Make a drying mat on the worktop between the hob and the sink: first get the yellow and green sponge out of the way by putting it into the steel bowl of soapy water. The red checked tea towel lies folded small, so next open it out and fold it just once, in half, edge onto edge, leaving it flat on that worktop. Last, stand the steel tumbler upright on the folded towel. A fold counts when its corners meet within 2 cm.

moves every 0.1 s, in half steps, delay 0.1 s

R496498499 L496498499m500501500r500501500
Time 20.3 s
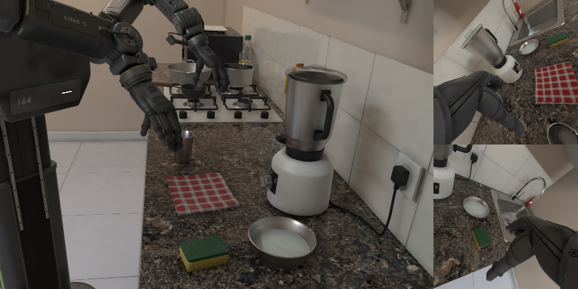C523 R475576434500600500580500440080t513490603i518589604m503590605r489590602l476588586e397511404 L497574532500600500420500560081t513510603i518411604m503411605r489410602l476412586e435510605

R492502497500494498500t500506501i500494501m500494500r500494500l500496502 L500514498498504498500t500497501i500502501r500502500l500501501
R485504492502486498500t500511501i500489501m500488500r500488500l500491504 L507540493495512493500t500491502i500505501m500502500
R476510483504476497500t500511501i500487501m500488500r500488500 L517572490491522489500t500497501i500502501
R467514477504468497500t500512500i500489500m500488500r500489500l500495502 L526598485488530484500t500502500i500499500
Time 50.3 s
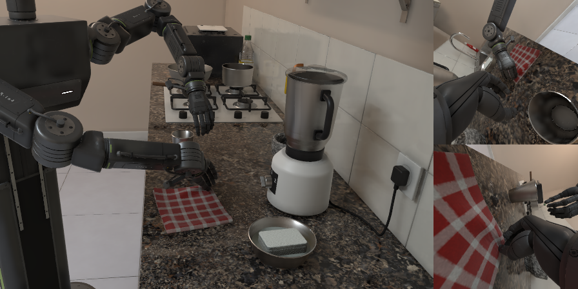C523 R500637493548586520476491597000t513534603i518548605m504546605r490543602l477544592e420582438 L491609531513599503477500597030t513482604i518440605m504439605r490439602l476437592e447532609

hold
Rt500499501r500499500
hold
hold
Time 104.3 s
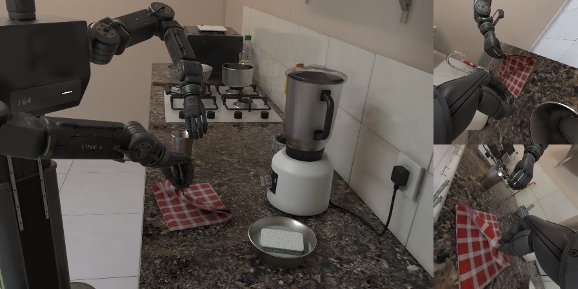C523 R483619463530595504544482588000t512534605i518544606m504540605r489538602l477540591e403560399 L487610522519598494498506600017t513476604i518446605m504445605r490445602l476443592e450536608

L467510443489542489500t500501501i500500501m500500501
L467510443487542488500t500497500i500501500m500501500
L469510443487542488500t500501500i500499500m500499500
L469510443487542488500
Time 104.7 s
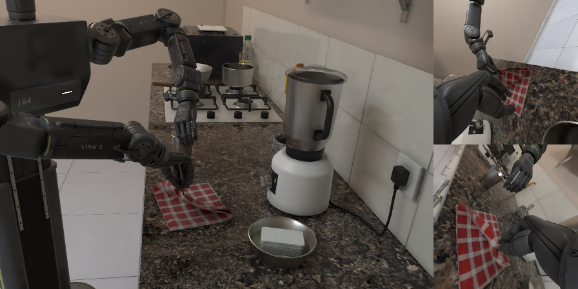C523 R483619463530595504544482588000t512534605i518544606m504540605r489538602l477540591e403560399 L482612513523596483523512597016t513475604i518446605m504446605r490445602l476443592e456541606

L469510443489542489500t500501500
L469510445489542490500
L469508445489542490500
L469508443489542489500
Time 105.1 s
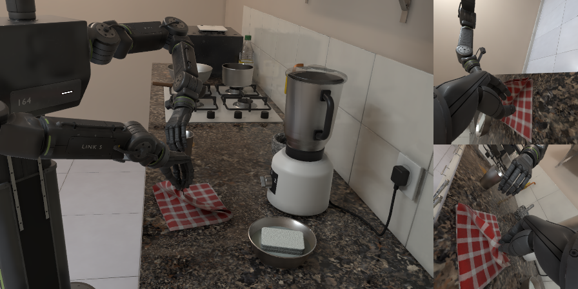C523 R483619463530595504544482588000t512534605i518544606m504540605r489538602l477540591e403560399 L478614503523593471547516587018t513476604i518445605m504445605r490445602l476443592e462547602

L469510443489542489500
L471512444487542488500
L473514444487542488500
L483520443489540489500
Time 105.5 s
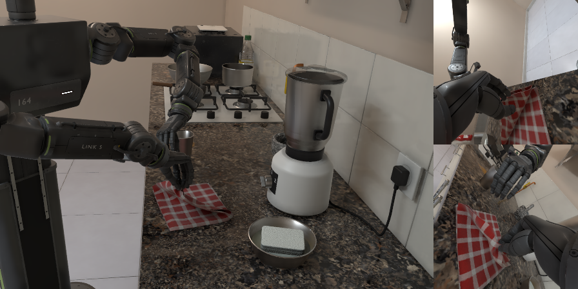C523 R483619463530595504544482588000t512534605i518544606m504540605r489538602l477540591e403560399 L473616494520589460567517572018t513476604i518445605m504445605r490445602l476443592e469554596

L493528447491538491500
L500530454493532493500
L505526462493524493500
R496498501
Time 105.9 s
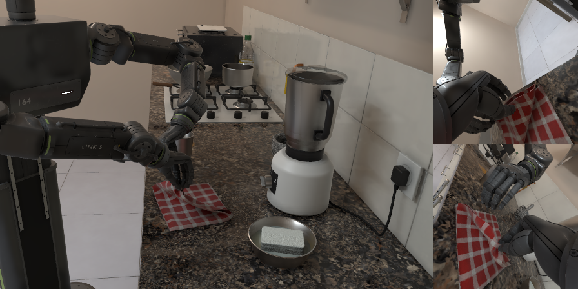C523 R483619463530595504544482588000t512534605i518544606m504540605r489538602l477540591e403560399 L472620485515586452582517555018t513476604i518445605m504445605r490445602l476443592e475561587

L500506488
hold
hold
L498500500500500500500
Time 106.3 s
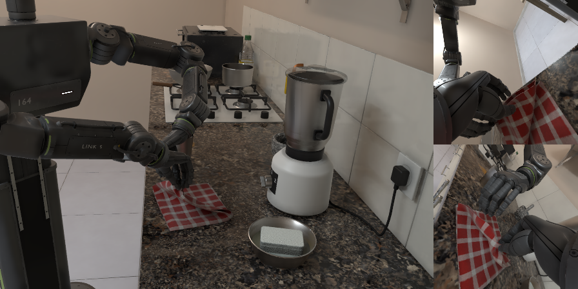C523 R483619463530595504544482588000t512534605i518544606m504540605r489538602l477540591e403560399 L473622483515585450584516552018t513476604i518445605m504445605r490445602l476443592e477564584

hold
hold
hold
hold
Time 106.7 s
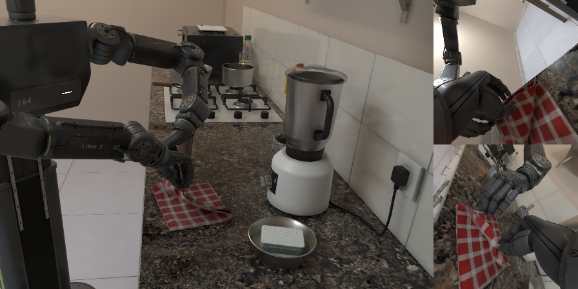C523 R483619463530595504544482588000t512534605i518544606m504540605r489538602l477540591e403560399 L473622483514585450584516552018t513476604i518445605m504445605r490445602l476443592e477564584

hold
hold
hold
hold
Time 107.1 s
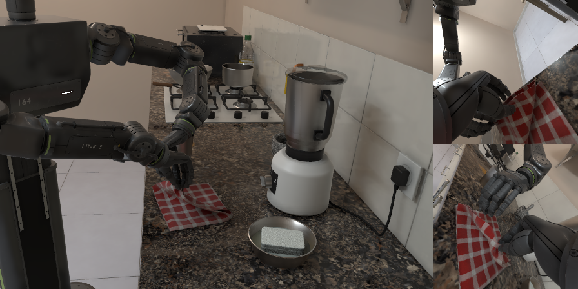C523 R483619463530595504544482588000t512534605i518544606m504540605r489538602l477540591e403560399 L473622483514585450584516552018t513476604i518445605m504445605r490445602l476443592e477564584

hold
hold
hold
hold
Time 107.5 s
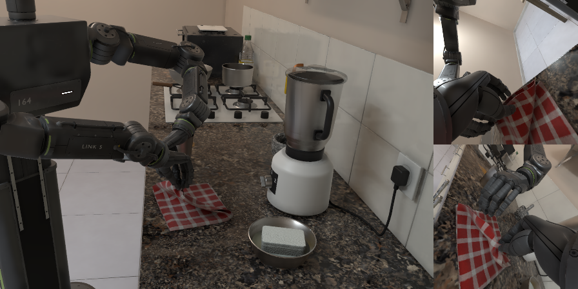C523 R483619463530595504544482588000t512534605i518544606m504540605r489538602l477540591e403560399 L473622483514585450584516552018t513476604i518445605m504445605r490445602l476443592e477564584

hold
hold
hold
hold
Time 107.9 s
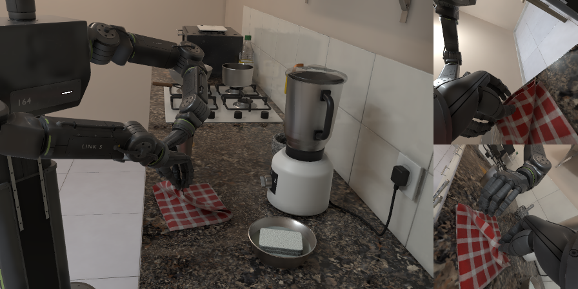C523 R483619463530595504544482588000t512534605i518544606m504540605r489538602l477540591e403560399 L473622483514585450584516552018t513476604i518445605m504445605r490445602l476443592e477564584

hold
hold
hold
hold
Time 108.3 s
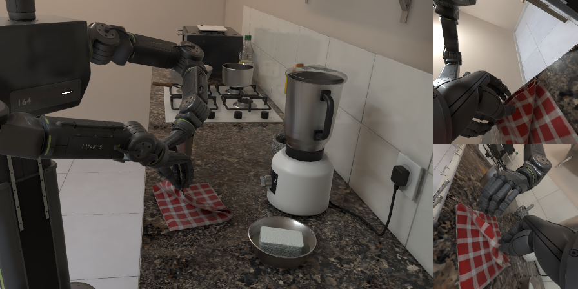C523 R483619463530595504544482588000t512534605i518544606m504540605r489538602l477540591e403560399 L473622483514585450584516552018t513476604i518445605m504445605r490445602l476443592e477564584

hold
hold
hold
hold
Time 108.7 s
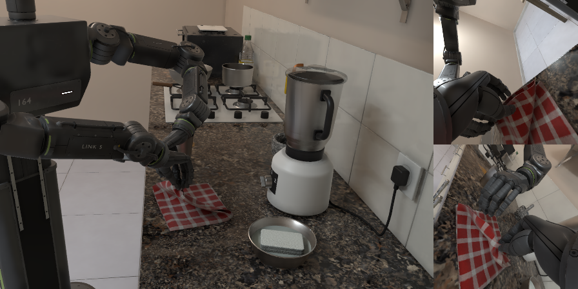C523 R483619463530595504544482588000t512534605i518544606m504540605r489538602l477540591e403560399 L473622483514585450584516552018t513476604i518445605m504445605r490445602l476443592e477564584

hold
hold
hold
hold
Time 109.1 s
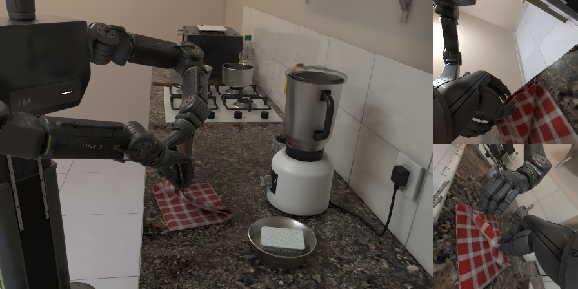C523 R483619463530595504544482588000t512534605i518544606m504540605r489538602l477540591e403560399 L473622483514585450584516552018t513476604i518445605m504445605r490445602l476443592e477564584

hold
hold
hold
hold
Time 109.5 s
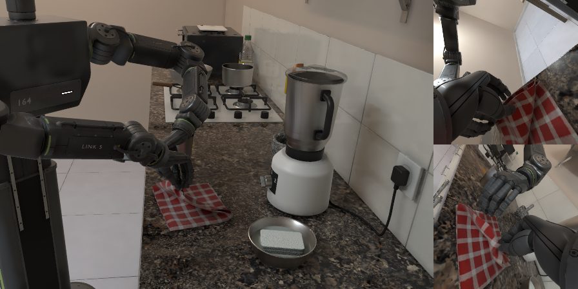C523 R483619463530595504544482588000t512534605i518544606m504540605r489538602l477540591e403560399 L473622483514585450584516552018t513476604i518445605m504445605r490445602l476443592e477564584

hold
hold
hold
hold
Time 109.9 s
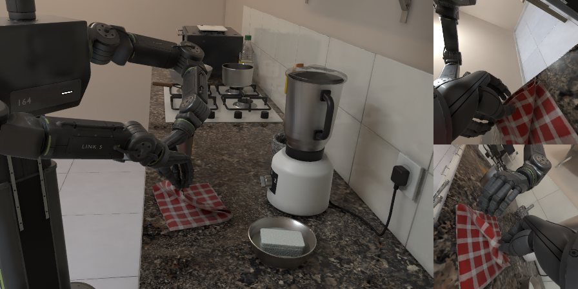C523 R483619463530595504544482588000t512534605i518544606m504540605r489538602l477540591e403560399 L473622483514585450584516552018t513476604i518445605m504445605r490445602l476443592e477564584

hold
hold
hold
hold
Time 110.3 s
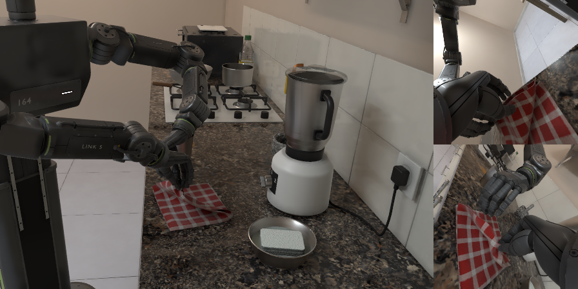C523 R483619463530595504544482588000t512534605i518544606m504540605r489538602l477540591e403560399 L473622483514585450584516552018t513476604i518445605m504445605r490445602l476443592e477564584

hold
hold
hold
hold
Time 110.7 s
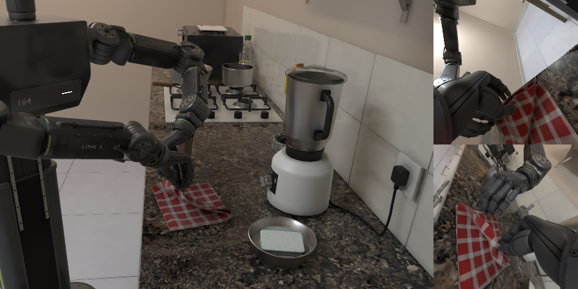C523 R483619463530595504544482588000t512534605i518544606m504540605r489538602l477540591e403560399 L473622483514585450584516552018t513476604i518445605m504445605r490445602l476443592e477564584

hold
hold
hold
hold
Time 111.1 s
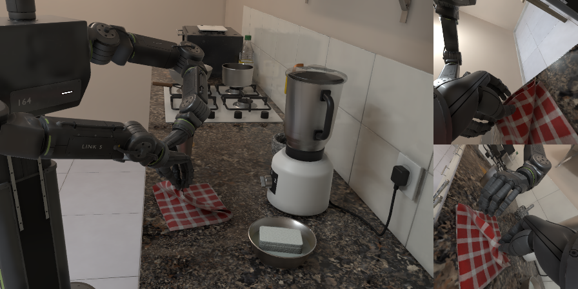C523 R483619463530595504544482588000t512534605i518544606m504540605r489538602l477540591e403560399 L473622483514585450584516552018t513476604i518445605m504445605r490445602l476443592e477564584

hold
hold
hold
hold
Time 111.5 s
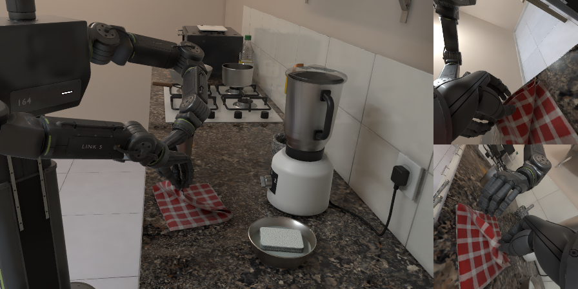C523 R483619463530595504544482588000t512534605i518544606m504540605r489538602l477540591e403560399 L473622483514585450584516552018t513476604i518445605m504445605r490445602l476443592e477564584

hold
hold
hold
hold
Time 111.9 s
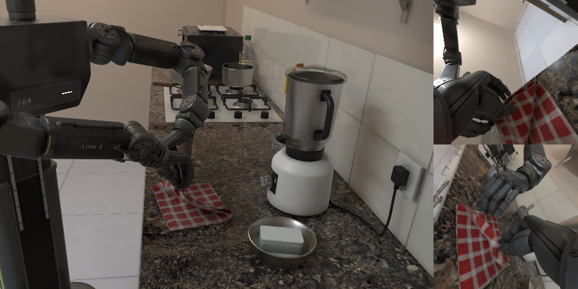C523 R483619463530595504544482588000t512534605i518544606m504540605r489538602l477540591e403560399 L473622483514585450584516552018t513476604i518445605m504445605r490445602l476443592e477564584

hold
hold
hold
hold
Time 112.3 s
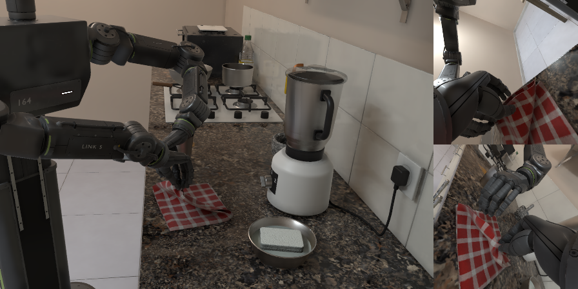C523 R483619463530595504544482588000t512534605i518544606m504540605r489538602l477540591e403560399 L473622483514585450584516552018t513476604i518445605m504445605r490445602l476443592e477564584

hold
hold
hold
hold
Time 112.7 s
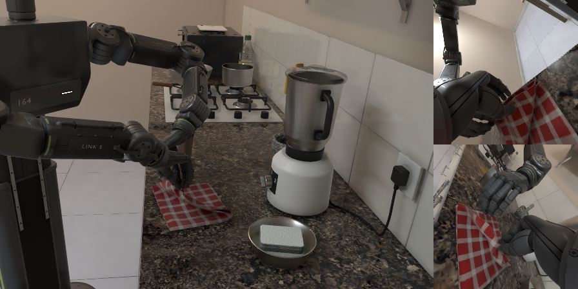C523 R483619463530595504544482588000t512534605i518544606m504540605r489538602l477540591e403560399 L473622483514585450584516552018t513476604i518445605m504445605r490445602l476443592e477564584

hold
hold
hold
hold
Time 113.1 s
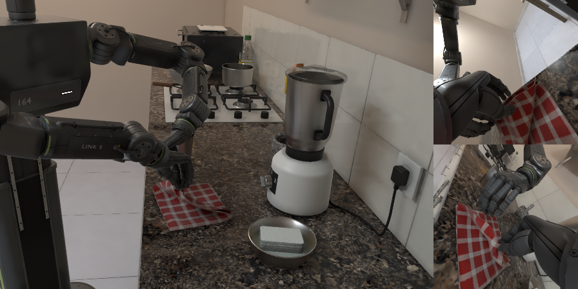C523 R483619463530595504544482588000t512534605i518544606m504540605r489538602l477540591e403560399 L473622483514585450584516552018t513476604i518445605m504445605r490445602l476443592e477564584

hold
hold
hold
L499506496
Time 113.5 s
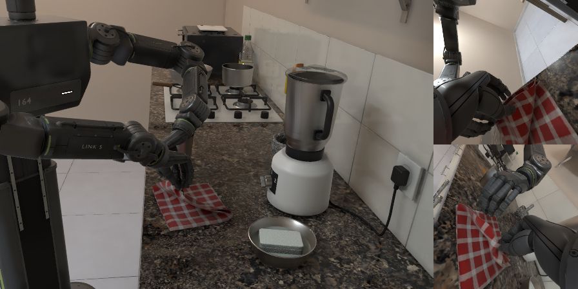C523 R483619463530595504544482588000t512534605i518544606m504540605r489538602l477540591e403560399 L473622483514585450584516552018t513476604i518445605m504445605r490445602l476443592e477564584

L501514492
L501520490e508508483
L502522488
L504520486
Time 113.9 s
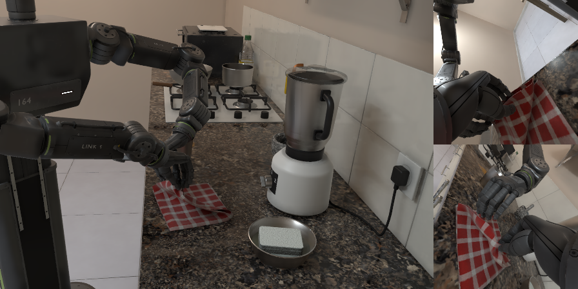C523 R483619463530595504544482588000t512534605i518544606m504540605r489538602l477540591e403560399 L474624482514585450584517552018t513476604i518445605m504445605r490445602l476443592e477565583

L502520486
hold
hold
hold
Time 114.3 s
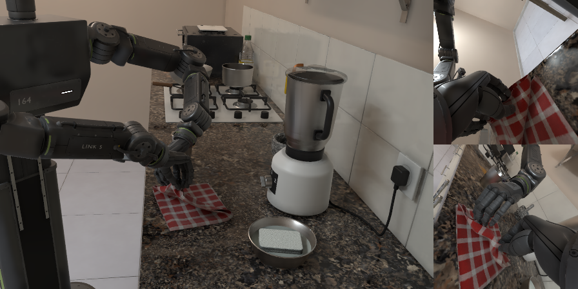C523 R483619463530595504544482588000t512534605i518544606m504540605r489538602l477540591e403560399 L474628480514585450584517552018t513476604i518445605m504445605r490445602l476443592e479567580

hold
hold
hold
hold
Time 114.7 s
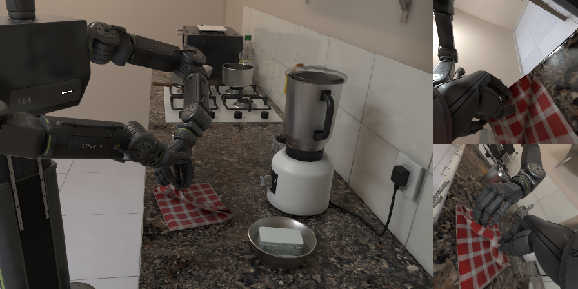C523 R483619463530595504544482588000t512534605i518544606m504540605r489538602l477540591e403560399 L474628480514585450584516552018t513476604i518445605m504445605r490445602l476443592e479567580

hold
hold
hold
hold
